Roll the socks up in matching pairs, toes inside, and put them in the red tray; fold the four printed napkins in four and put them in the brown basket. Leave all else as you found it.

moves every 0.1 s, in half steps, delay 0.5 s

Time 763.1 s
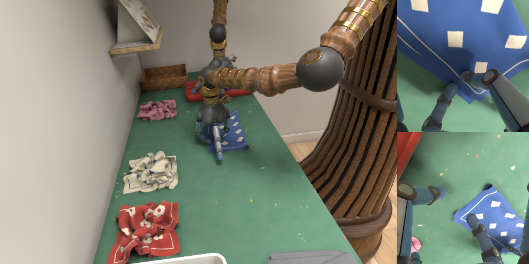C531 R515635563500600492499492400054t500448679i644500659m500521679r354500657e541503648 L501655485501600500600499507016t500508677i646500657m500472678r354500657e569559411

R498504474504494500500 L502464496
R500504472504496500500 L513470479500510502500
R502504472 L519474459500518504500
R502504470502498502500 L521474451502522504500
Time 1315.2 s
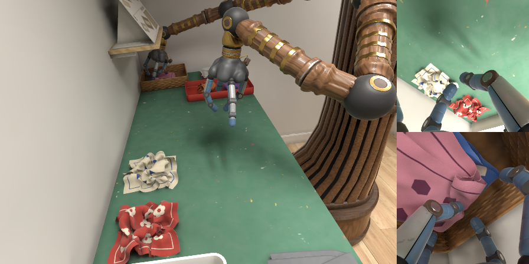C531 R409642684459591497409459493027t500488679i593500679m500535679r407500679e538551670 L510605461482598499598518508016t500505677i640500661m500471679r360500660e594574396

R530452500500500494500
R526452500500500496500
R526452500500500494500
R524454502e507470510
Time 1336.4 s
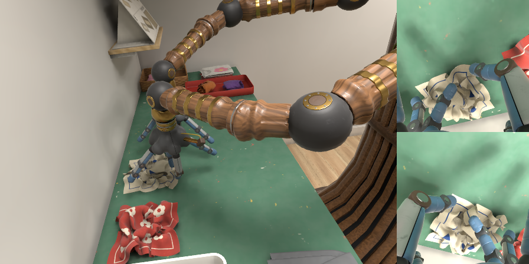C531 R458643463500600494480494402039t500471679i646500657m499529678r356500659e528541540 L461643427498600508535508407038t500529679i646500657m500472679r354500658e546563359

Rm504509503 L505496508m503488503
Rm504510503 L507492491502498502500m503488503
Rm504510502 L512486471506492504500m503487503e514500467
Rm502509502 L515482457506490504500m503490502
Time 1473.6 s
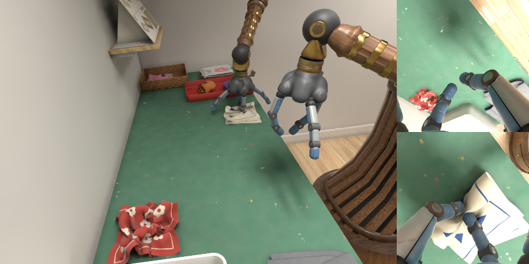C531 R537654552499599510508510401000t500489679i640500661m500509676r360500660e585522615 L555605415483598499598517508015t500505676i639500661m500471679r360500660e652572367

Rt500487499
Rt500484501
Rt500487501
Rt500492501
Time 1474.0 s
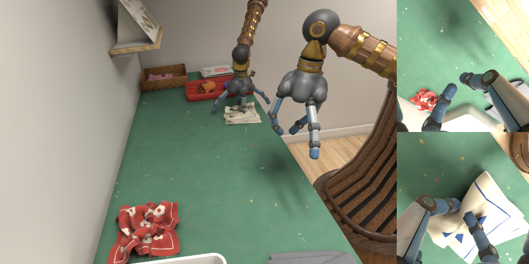C531 R537654552499599510508510401018t500477678i640500661m500514679r360500660e585522615 L555605415483598499598517508015t500505676i639500661m500471679r360500660e652572367

hold
hold
R502492506
R501488510
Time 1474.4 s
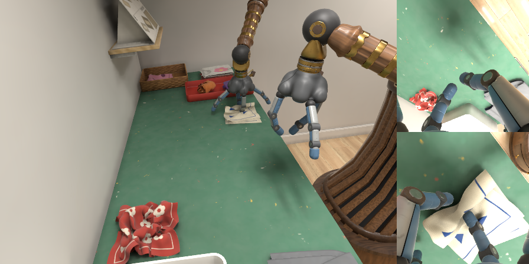C531 R537654552499599510508510401036t500458678i640500661m500514679r360500660e585522615 L555605415483598499598517508015t500505676i639500661m500471679r360500660e652572367

R501484512
R501484510
R500478506
R502470502
R502466500e494476502
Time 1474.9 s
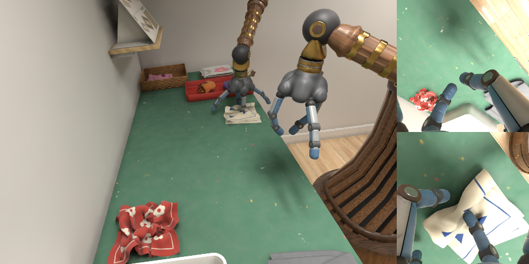C531 R537653553499599510508510401039t500456679i640500661m500514679r360500660e585521616 L555605415483598499598517508015t500505676i639500661m500471679r360500660e652572367

R502466500
R502466500
R502468502
R502480502
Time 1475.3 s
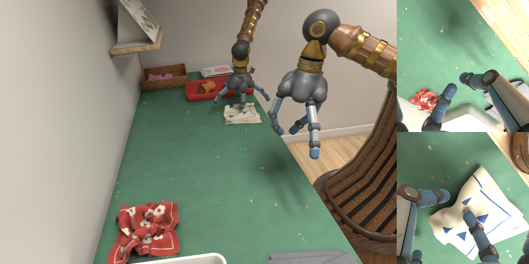C531 R537649554499599510508510401039t500456679i640500661m500514679r360500660e586518618 L555605415483598499598517508015t500505676i639500661m500471679r360500660e652572367

hold
hold
hold
hold
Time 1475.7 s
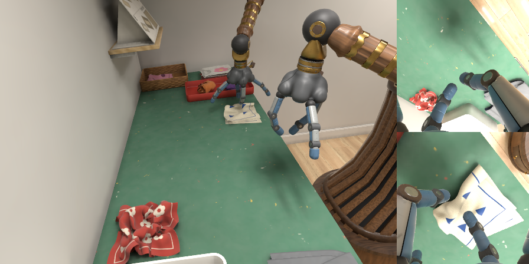C531 R536642554499599510508510401039t500456679i640500661m500514679r360500660e586513620 L555605415483598499598517508015t500505676i639500661m500471679r360500660e652572367

Rt500481500m500507500
hold
Rt500484500m500507500
Rm500507500
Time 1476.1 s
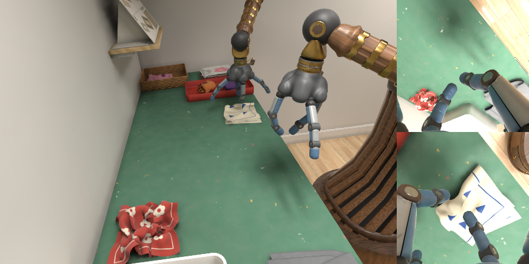C531 R537640554499599510508510401039t500456679i640500661m500514679r360500660e586513620 L555605415483598499598517508015t500505676i639500661m500471679r360500660e652572367

Rm500507500
Rm500507500
Rm500507500
Rm500507499
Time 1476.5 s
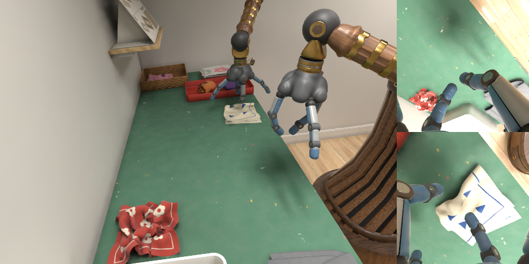C531 R537640554499599510508510401064t500437679i640500661m500520679r360500660e586513620 L555605415483598499598517508015t500505676i639500661m500471679r360500660e652572367

Rm500507499
Rm500508499
Rm500510501
Rm500511501
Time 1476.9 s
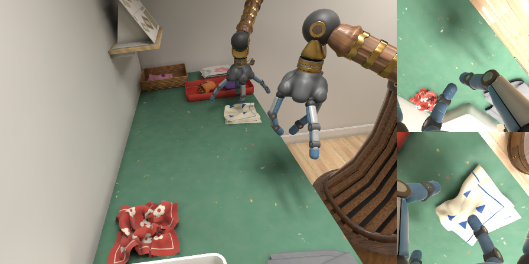C531 R537640554499599510508510401073t500435679i640500661m500528678r360500660e586513620 L555605415483598499598517508015t500505676i639500661m500471679r360500660e652572367

R502498500500502500500m500512501
R502498494500514500500m500512501
R499498490498526502500m500512501
R501498488496532502500m500512501
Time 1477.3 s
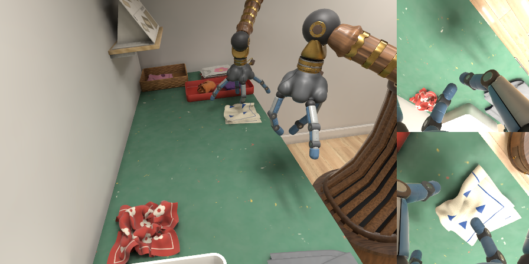C531 R537640554499599510508510401083t500435679i640500661m500537677r360500660e586513620 L555605415483598499598517508015t500505676i639500661m500471679r360500660e652572367

R501498488496534500500m500512500e502514496
R499498488498534500500m500510500e497512490
R499498486498534502500e499514492
R501500486496534502500e502516496
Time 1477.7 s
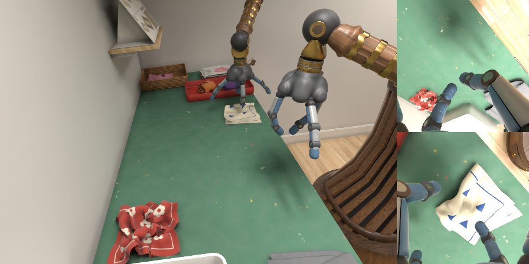C531 R536640553500600510497510401097t500435679i640500661m500552679r360500660e586514620 L555605415483598499598517508015t500505676i639500661m500471679r360500660e652572367

R501498488496532500500
R499498490496532500500
R499498488498534502500
R501500488498534502500
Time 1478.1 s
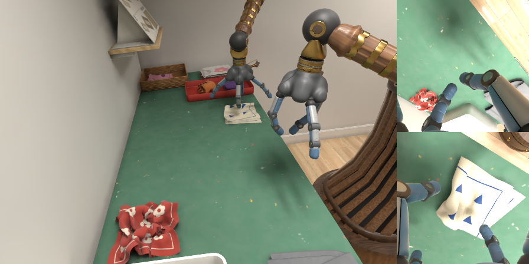C531 R536640550501600507471507405109t500435679i640500661m500564679r360500660e586517619 L555605415483598499598517508015t500505676i639500661m500471679r360500660e652572367

R501498488496532502500
R501500490496532502500e502514496
R501506490498532500500e499514490
R499508492500532500500e501520490
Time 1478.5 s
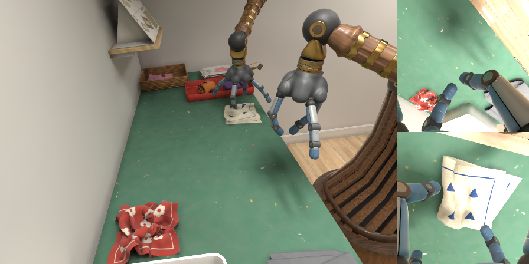C531 R536640547502600505447505415110t500435679i640500661m500565679r360500660e588520619 L555605415483598499598517508015t500505676i639500661m500471679r360500660e652572367

R499508492500532502500e501518492
R499506492498532502500
R499506492498530502500
R499506492500530502500
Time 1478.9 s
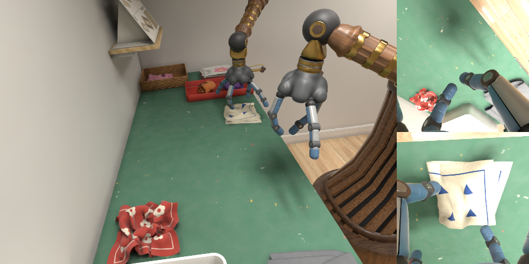C531 R535641545502600502427503431110t500435679i640500661m500565679r360500660e589523619 L555605415483598499598517508015t500505676i639500661m500471679r360500660e652572367

R499506492500532502500
R501508492498532502500
R501508492498532502500e501516492
R499506492500532502500
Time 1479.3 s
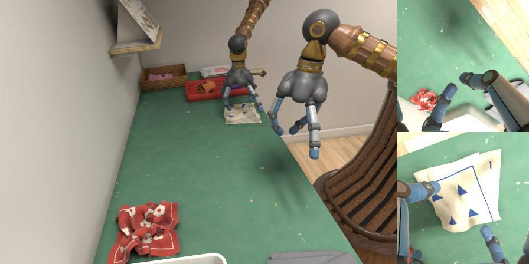C531 R535643543502600501413502451110t500435679i640500661m500565679r360500660e590527618 L555605415483598499598517508015t500505676i639500661m500471679r360500660e652572367

R499506492500528502500
R502504496498516502500
R502500500
R502498500500500500500
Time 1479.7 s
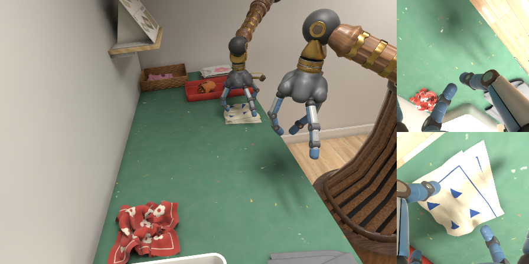C531 R534644541501600500403501475110t500435679i640500661m500565679r360500660e591531617 L555605415483598499598517508015t500505676i639500661m500471679r360500660e652572367

R502498500
hold
R502510502
R502522502
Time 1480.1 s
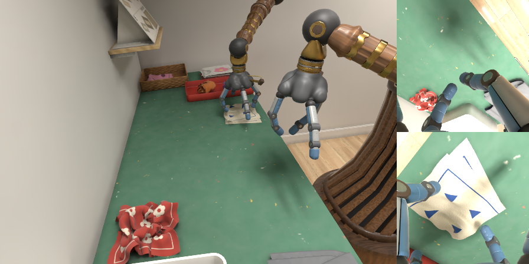C531 R534646540500600500401500488110t500435679i640500661m500565679r360500660e592533617 L555605415483598499598517508015t500505676i639500661m500471679r360500660e652572367

R504528500
R504528500
R504528500e497512486
R504524500
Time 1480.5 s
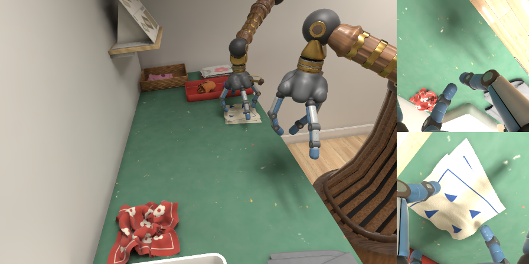C531 R534646540500600500401500488110t500435679i640500661m500565679r360500660e591534617 L555605415483598499598517508015t500505676i639500661m500471679r360500660e652572367

R504512494500502502500
R503502490500504502500
R503502486500506500500
R503502486500506500500
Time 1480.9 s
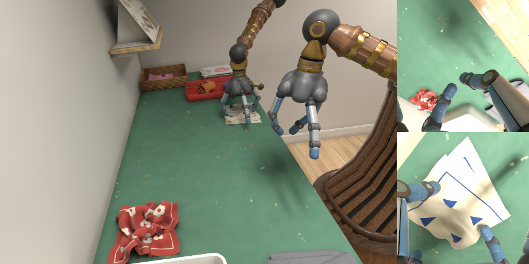C531 R534653540500600500401500488110t500435679i640500661m500565679r360500660e592537614 L555605415483598499598517508015t500505676i639500661m500471679r360500660e652572367

R503502486500506502500m501500500
R503502486498506502500
R505502484498506502500
R505502486
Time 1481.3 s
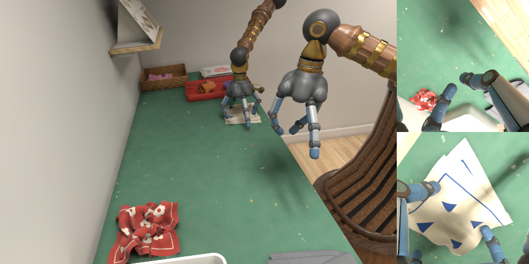C531 R535655538500600500400500490110t500436679i640500661m499565679r360500660e591539613 L555605415483598499598517508015t500505676i639500661m500471679r360500660e652572367

R503502490500502502500
hold
hold
hold
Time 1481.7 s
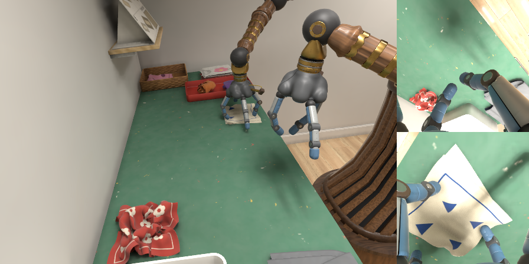C531 R535655535500600500400500495110t500436679i640500661m500565679r360500660e591540611 L555605415483598499598517508015t500505676i639500661m500471679r360500660e652572367

R502494500
R502484500
R502478502
R500476502500500500500e494486502
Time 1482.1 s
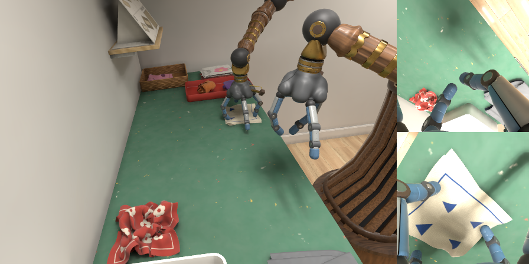C531 R535655534500600500400500495110t500436679i640500661m500565679r360500660e591540610 L555605415483598499598517508015t500505676i639500661m500471679r360500660e652572367

R494476502e490484497
R486476505500498500500e490484497
R482476507500496500500
R483476509
R482476507500498500500
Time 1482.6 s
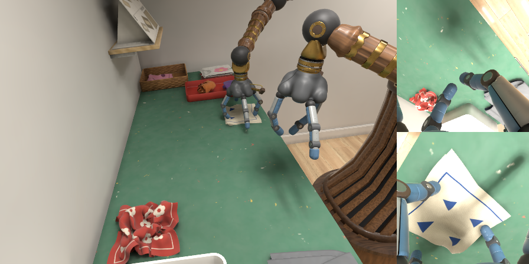C531 R535651534500600500400500495110t500435679i640500661m500565679r360500660e590538612 L555605415483598499598517508015t500505676i639500661m500471679r360500660e652572367

R484478507500496500500
R492486505
hold
hold
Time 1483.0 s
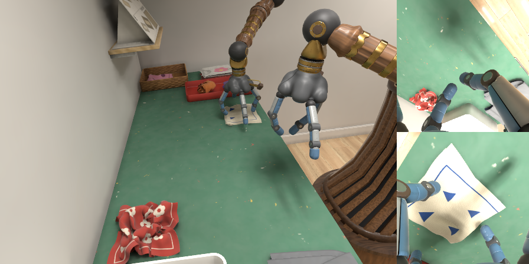C531 R532646535500600500400500494110t500435679i640500661m500565679r360500660e589534612 L555605415483598499598517508015t500505676i639500661m500471679r360500660e652572367

Rt500514500m500488500
Rt500509505
Rt500509504m500488500
Rt500510504m500489500
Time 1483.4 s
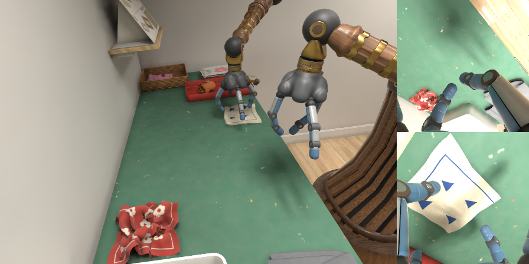C531 R529643536500600500400500492110t500435679i640500661m500565679r360500660e588533613 L555605415483598499598517508015t500505676i639500661m500471679r360500660e652572367

Rt500510503m500491500
Rt500512502
Rt500516499
Rt500520497
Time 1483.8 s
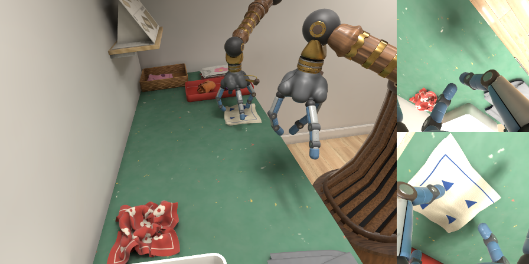C531 R529643536500600500400500492089t500445683i640500661m500554679r360500660e588533613 L555605415483598499598517508015t500505676i639500661m500471679r360500660e652572367

Rt500520495
Rt500517495
hold
hold
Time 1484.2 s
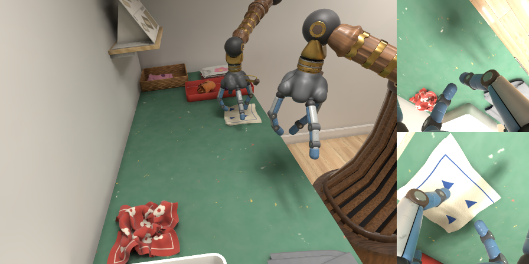C531 R529643536500600500400500492065t500461685i640500661m500545679r360500660e588533613 L555605415483598499598517508015t500505676i639500661m500471679r360500660e652572367

R494500504498500502500
R486504507498500504500t500501500
R482506507500500506500
R482504505500500506500
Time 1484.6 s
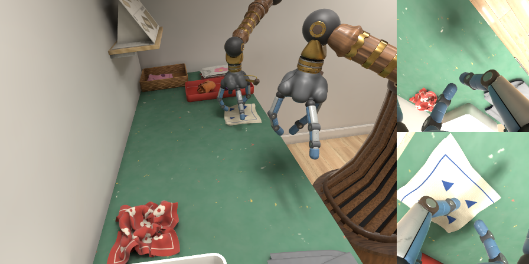C531 R529643536500600500400500492042t500483679i640500661m500545679r360500660e588533613 L555605415483598499598517508015t500505676i639500661m500471679r360500660e652572367

R482504505498500506500
R486506505498500506500
R492512505e497504492
R498518502e497506490
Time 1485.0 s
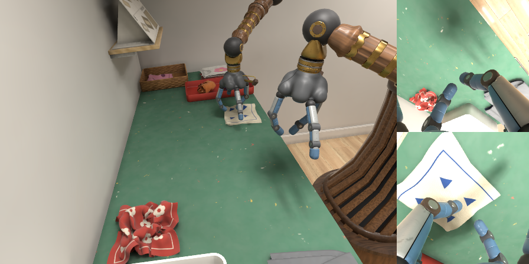C531 R526644537497600500400497492040t500485679i640500661m500545679r360500660e589533612 L555605415483598499598517508015t500505676i639500661m500471679r360500660e652572367

R502518502500500502500e499510490
R504520502
R502520500
R502518500
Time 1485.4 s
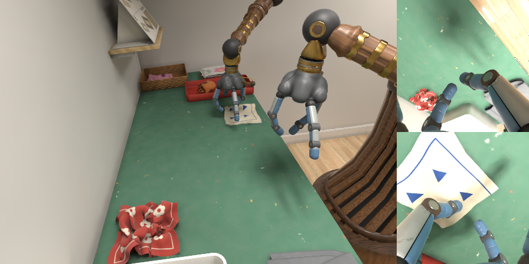C531 R523646538494600499401494492040t500485679i640500661m500545679r360500660e589534612 L555605415483598499598517508015t500505676i639500661m500471679r360500660e652572367

R502510502
hold
hold
hold
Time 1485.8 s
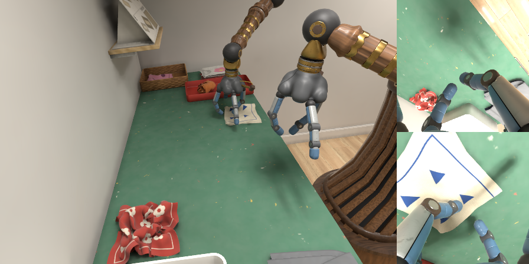C531 R522651538494600499401494492040t500485679i640500661m500545679r360500660e589537611 L555605415483598499598517508015t500505676i639500661m500471679r360500660e652572367

R500502502500500498500
R500508502500500496500
R502510500500500496500
R502508500502500496500
R500504502
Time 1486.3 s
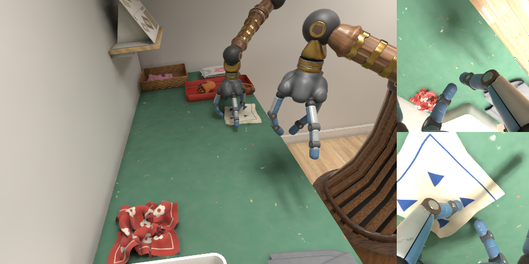C531 R522652538493600499401493492040t500485679i640500661m500545679r360500660e589537610 L555605415483598499598517508015t500505676i639500661m500471679r360500660e652572367

hold
hold
hold
hold
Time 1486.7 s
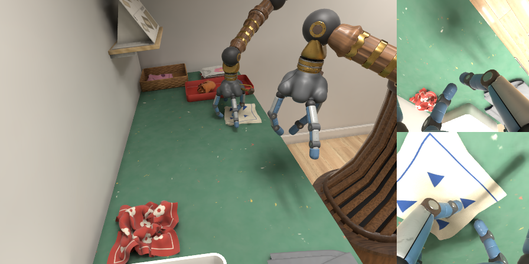C531 R522654538496600500400496492040t500485679i640500661m500545679r360500660e589539608 L555605415483598499598517508015t500505676i639500661m500471679r360500660e652572367

hold
Rm500493501
hold
Rm500493501
Rm500493501
Rm500493501
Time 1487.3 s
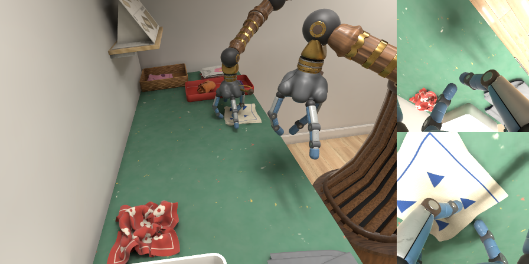C531 R522655539497600500400497492040t500486679i640500661m500545679r360500660e588539608 L555605415483598499598517508015t500505676i639500661m500471679r360500660e652572367

Rm500493501
Rm500493501
R504500500m500493500
Rm500492500
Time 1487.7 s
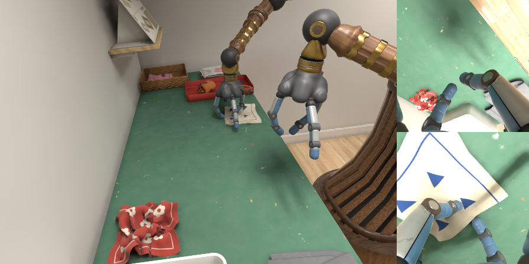C531 R522655539497600500400497492032t500486679i640500661m500537681r360500660e588539608 L555605415483598499598517508015t500505676i639500661m500471679r360500660e652572367

R504502500500500498500
Rm500492500
hold
Rm500492500
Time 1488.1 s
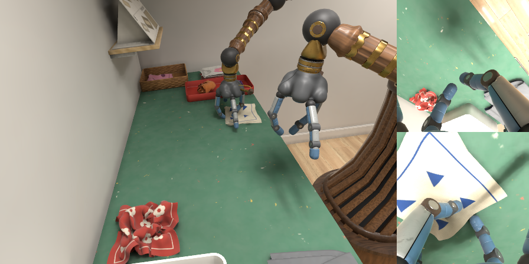C531 R522654538496600500400496492027t500485679i640500661m500532683r360500660e588538608 L555605415483598499598517508015t500505676i639500661m500471679r360500660e652572367

Rm500490498
hold
hold
hold
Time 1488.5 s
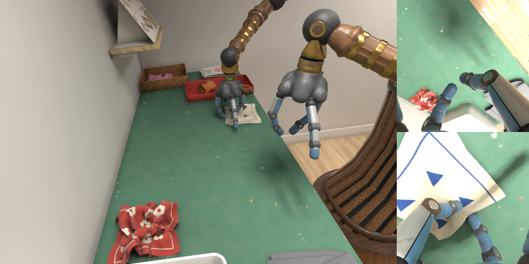C531 R522654538496600500400496492023t500485679i640500661m500528684r360500660e588538608 L555605415483598499598517508015t500505676i639500661m500471679r360500660e652572367

hold
R508504501500500500500
R508504501500500504500
R506504500498500506500m500494498
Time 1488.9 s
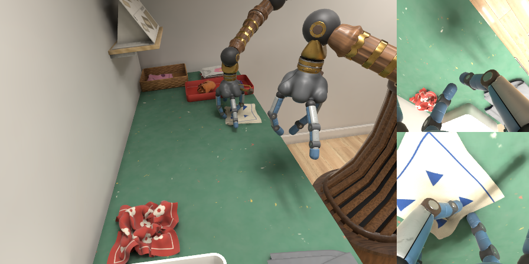C531 R522654538496600500400496492019t500485679i640500661m500524684r360500660e588538608 L555605415483598499598517508015t500505676i639500661m500471679r360500660e652572367

R506502500498500504500m500494498
R506500502500500504500m500493498
R504500500500500506500m500494498
R504498500499500508500m500494498e500498504
R504498500499500508500
